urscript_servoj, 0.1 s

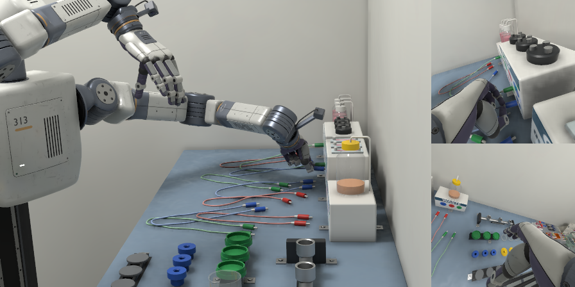R joints 124 8 -79 95 -92 101 -93, 440 74 347, 0 0 -100, 100 0 0, 96, tips 15 -12 123, 21 106 124, 4 106 125, -13 107 122, -28 104 102. L joints 28 75 -29 95 33 -107 139, 447 649 34, 28 29 -92, 60 -80 -6, 0, tips 16 -38 106, 19 -54 107, 6 -44 63, -10 -43 56, -22 -42 51. Torso joints 624. Base. Camera 1455 -973 614, -62 74 -25, 78 63 -5
servoj([2.1728, 0.1346, -1.3764, 1.6603, -1.5970, 1.7620, -1.6230]) # right
rq_move(0) # right
set_thumb([0.015, -0.012, 0.123]) # right
set_index([0.021, 0.106, 0.124]) # right
set_middle([0.004, 0.106, 0.125]) # right
set_ring([-0.013, 0.107, 0.122]) # right
set_little([-0.028, 0.104, 0.102]) # right
servoj([0.4821, 1.3086, -0.4975, 1.6561, 0.5751, -1.8709, 2.4234]) # left
rq_move(255) # left
set_thumb([0.016, -0.038, 0.106]) # left
set_index([0.019, -0.054, 0.107]) # left
set_middle([0.006, -0.044, 0.063]) # left
set_ring([-0.010, -0.043, 0.056]) # left
set_little([-0.022, -0.042, 0.051]) # left
set_torso([0.624])
set_base([0.000, 0.000, 0.0000])

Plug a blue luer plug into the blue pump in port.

servoj([2.1673, 0.1267, -1.3826, 1.6437, -1.6022, 1.7573, -1.6334]) # right
servoj([0.5168, 1.2717, -0.5095, 1.6048, 0.5406, -1.8571, 2.3880]) # left
set_thumb([0.018, -0.043, 0.103]) # left
set_index([0.020, -0.047, 0.105]) # left
set_middle([0.006, -0.044, 0.064]) # left
set_little([-0.021, -0.041, 0.052]) # left
set_base([0.000, 0.000, 0.0002])
